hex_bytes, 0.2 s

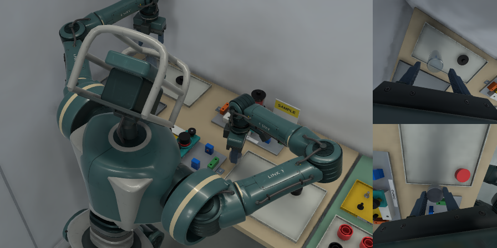R 169 1111 929, 0 100 -1, -33 -1 -94, 39. L -124 1039 1402, -1 100 1, 94 2 -35, 70. Base. Camera 1192, 1 72 69, 100 -1 0

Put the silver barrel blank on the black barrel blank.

56C7B77057F68067CBBD18008008008008008005DC800800800
